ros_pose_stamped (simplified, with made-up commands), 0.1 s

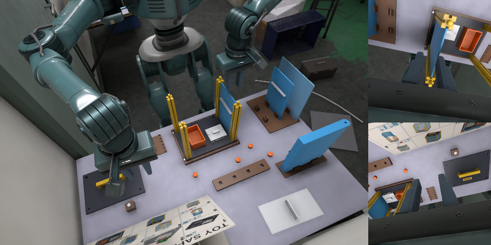R 602 -273 299, 0 1 -100, -6 -100 -1, 32. L 410 78 256, 0 0 -100, 0 -100 0, 24. Base. Camera 843 -202 768, -57 13 -81, 35 93 -10
right_pose: {position: {x: 0.6024, y: -0.2725, z: 0.2990}, orientation: {x: -1.000, y: 0.029, z: -0.001, w: 0.003}}
right_gripper: {position: 0.0315}
left_pose: {position: {x: 0.4104, y: 0.0780, z: 0.2557}, orientation: {x: -1.000, y: 0.000, z: 0.000, w: 0.001}}
left_gripper: {position: 0.0236}
base: {forward: 0.0000, left: 0.0000, turn_left: 0.000}

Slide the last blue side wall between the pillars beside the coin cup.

right_pose: {position: {x: 0.6052, y: -0.2752, z: 0.3032}, orientation: {x: -1.000, y: 0.030, z: -0.002, w: 0.001}}
left_pose: {position: {x: 0.4106, y: 0.1267, z: 0.2537}, orientation: {x: -1.000, y: 0.000, z: 0.002, w: 0.004}}
